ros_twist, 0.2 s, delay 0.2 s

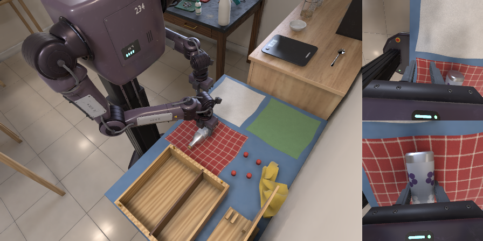R 291 119 23, 0 0 -100, 100 0 0, 47. L 174 242 87, 0 0 -100, 100 0 0, 32. Base. Camera 647 -332 901, -45 39 -80, 75 65 -10

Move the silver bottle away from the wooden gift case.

right_twist: {linear: {x: 0.000, y: -0.001, z: -0.005}, angular: {x: 0.00, y: 0.00, z: 0.00}}
right_gripper: {position: 0.035}
left_twist: {linear: {x: -0.002, y: -0.001, z: 0.001}, angular: {x: 0.00, y: 0.00, z: 0.00}}
left_gripper: {position: 0.032}
cmd_vel: {linear: {x: 0.000, y: 0.000}, angular: {z: 0.00}}
